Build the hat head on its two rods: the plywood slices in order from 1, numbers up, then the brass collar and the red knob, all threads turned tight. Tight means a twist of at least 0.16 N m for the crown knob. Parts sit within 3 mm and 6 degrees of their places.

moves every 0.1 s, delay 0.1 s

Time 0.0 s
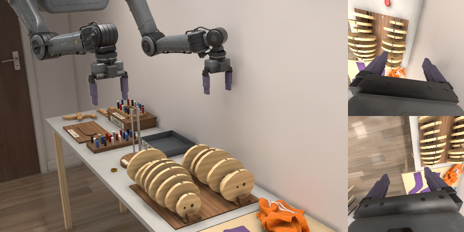C518 R445598600500600500587500549094e381559662 L541615682500600500587500549094e477573743

hold
L495498502499500499500
L487495506497500499500
L477493512495500498500
L468489517494500497500
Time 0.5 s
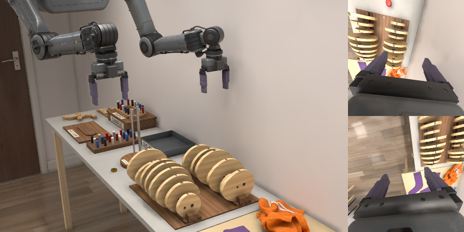C518 R445598600500600500587500549094e381559662 L537613684501600497587500549094e474574746

L462487521493500496500e471511539
L459486522491500496500e467508542
L458485522491500496500e464505543
L458485522491500495500
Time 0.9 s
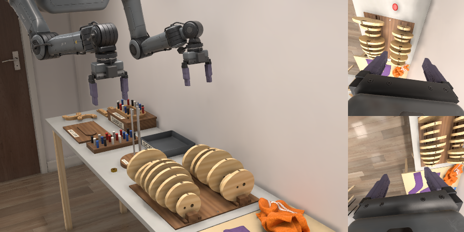C518 R445598600500600500587500549094e381559662 L520607692508598485587500549094e461579761

L459486521492500496500
L461487520492500496500
L469488516494500497500
L478492512496500498500
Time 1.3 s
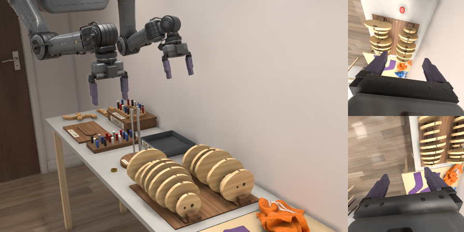C518 R444598600500600500587500549094e381559662 L502601701515595473587500549094e444577779

L488495506497500499500
hold
hold
hold
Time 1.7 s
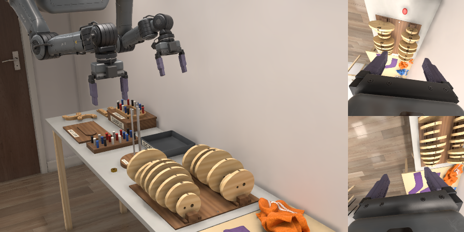C518 R444598600500600500587500549094e381559662 L497599703517594470587500549094e438575786

hold
hold
R498502497498498500500
R494505493496496500500
R490507489494493501500
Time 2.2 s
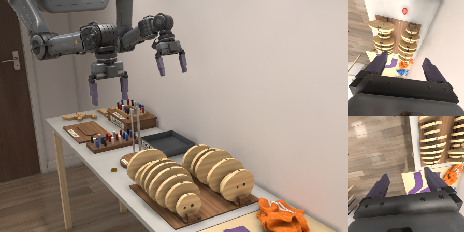C518 R444598600500600499587501550094e380559662 L497599703517594470587500549094e438575786

R486509485491490502500
R483511481488487502500
R480514480486483503500
R477514479484479505500e470510498
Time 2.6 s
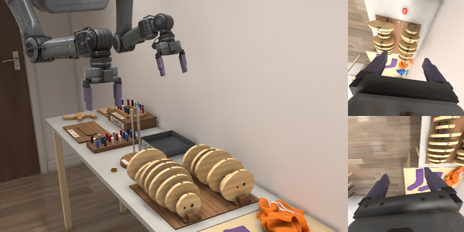C518 R439602593499599486579510561094e373562661 L497599703517594470587500549094e438575786

R475515479483476508500e466510498
R473515481481473511500e461510499
R471515485480470513500e456510501
R472515490480468516500e453508503
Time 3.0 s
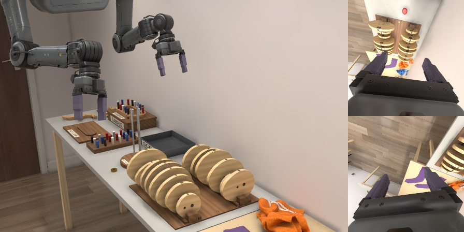C518 R428609584499592460550535579094e358567660 L497599703517594470587500549094e438575786

R472515496481466519500e451505503
R472515503481464522500e449501505
R472515511481463524500e448498506
R473516520482462525500e447495507
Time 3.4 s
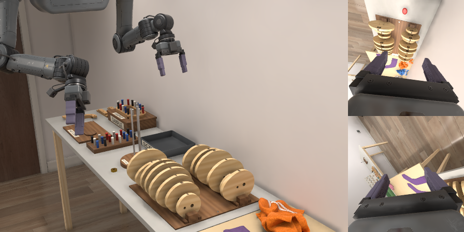C518 R416615581504576435494565575094e337569661 L497599703517594470587500549094e438575786

R473516527483462526500e448491508
R472515534484463527500e450487508
R471514540484465526500e452484507
R471513544485466525500e455481507
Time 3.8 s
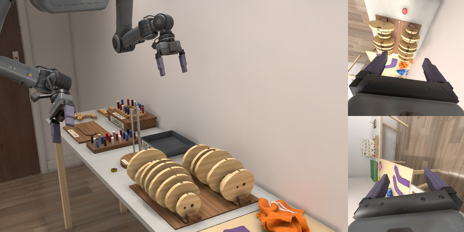C518 R403622593520560422434567535094e314565664 L497599703517594470587500549094e438575786

R470511546486468524500e459479507
R469508546486471522500
R469505546487474520500
R470502544489476518500
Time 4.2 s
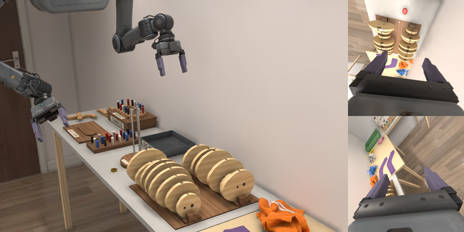C518 R389626612538552423410540483094e295556666 L497599703517594470587500549094e438575786

R471500540490479515500
R474498535491482513500
R478497530493485511500
R482496524494488508500
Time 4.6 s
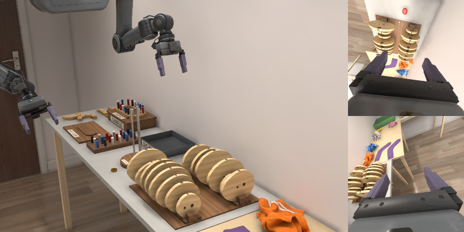C518 R376627630550550430415513449094e283546667 L497599703517594470587500549094e438575786

R486496518495492506500
R491498512497495504500
R496499506498497502500
hold
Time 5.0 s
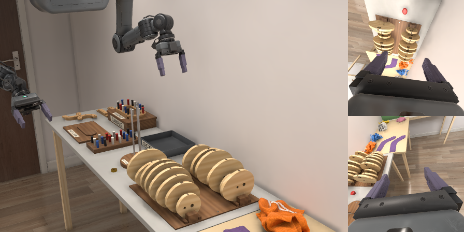C518 R369625638554550433422501437094e279541668 L497599703517594470587500549094e438575786

hold
hold
B500500501
B500498505
B499494513
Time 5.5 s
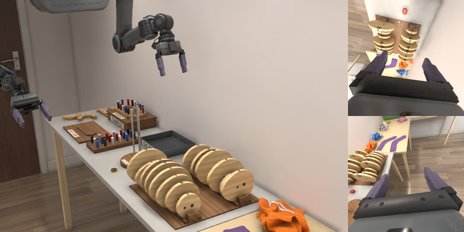C518 R369625638555550433423500437094e279541668 L497599703517594470587500549094e438575786

B499490521
B499487528
B498485534
B498482541
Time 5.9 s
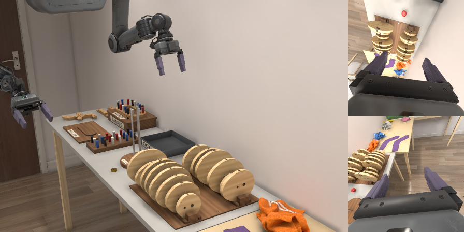C518 R371625636559550436426500432094e280541660 L496599708518594471584500554094e431575787

B498479548
B498476554
B498474560
B498472565
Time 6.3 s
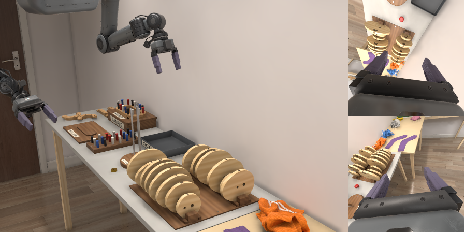C518 R378625630567550445437500422094e284541641 L491599719522594474576500566094e416575789

B498469569
B498467572
B498466576
B498466579
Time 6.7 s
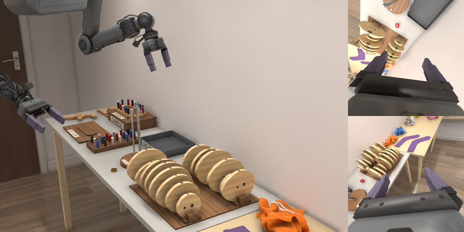C518 R390625624577550460454500411094e295541615 L482599735527594479560500580094e394575787

B498465581
B498464582
B498463583
B497463583
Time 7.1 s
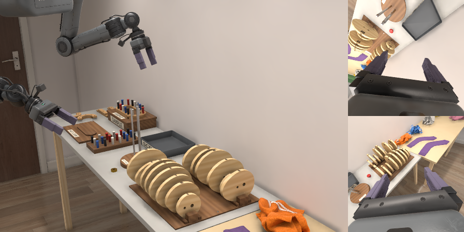C518 R405625620584550480477500403094e315541588 L467599750532594486539500592094e369575779

B497464582
B498464580
B498465578
B498466576
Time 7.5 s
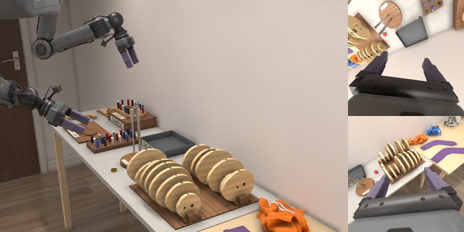C518 R420625620586550502503500400094e341541567 L448599761534594495515500599094e346575764

B498468572
B498470568
B498472564
B498474559
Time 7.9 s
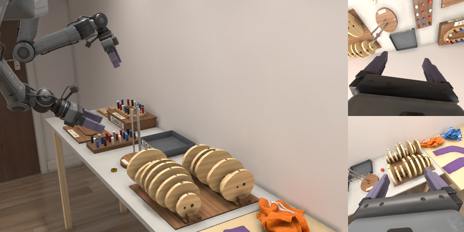C518 R434625622584550521525500403094e369541553 L429599766534594502492500600094e329575747

B498477553
B498479547
B498482541
B499485534
